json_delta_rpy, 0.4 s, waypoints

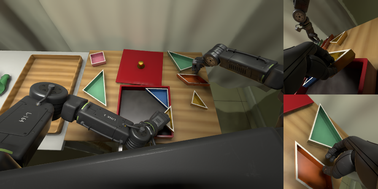R 539 -385 962, -17 4 -98, 97 -19 -17, 16, tips 13 25 104, 20 54 106, 6 54 105, -8 34 55, -18 33 50. L 267 -134 982, 16 -23 -96, -54 79 -28, 0, tips 13 -34 104, 19 -47 105, 5 -46 105, -9 -36 47, -18 -35 43. Base. Head -9 62. Camera 118 -13 1570, 46 -7 -88, -16 -99 0

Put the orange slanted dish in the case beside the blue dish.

{"right": {"position": {"x": 1.0, "y": -3.1, "z": -9.2}, "rotation": {"roll": -0.6, "pitch": -0.3, "yaw": -1.9}, "thumb": {"thumb_x": 0.0, "thumb_y": -0.1, "thumb_z": 0.0}, "index": {"index_x": 0.0, "index_y": -0.1, "index_z": 0.0}, "middle": {"middle_x": 0.0, "middle_y": 0.1, "middle_z": 0.0}, "ring": {"ring_x": 0.0, "ring_y": 0.0, "ring_z": 0.1}, "little": {"little_x": 0.2, "little_y": 0.0, "little_z": 0.0}}, "left": {"position": {"x": -0.1, "y": 0.5, "z": 0.1}, "grip": 0.01, "thumb": {"thumb_x": 1.1, "thumb_y": -13.4, "thumb_z": -5.2}, "index": {"index_x": -1.3, "index_y": 7.8, "index_z": -3.1}, "middle": {"middle_x": -0.4, "middle_y": 7.1, "middle_z": -3.6}, "ring": {"ring_x": -0.3, "ring_y": 0.6, "ring_z": -0.4}, "little": {"little_x": 0.3, "little_y": 0.0, "little_z": 0.0}}, "head": {"pan": -0.2, "tilt": 0.0}}
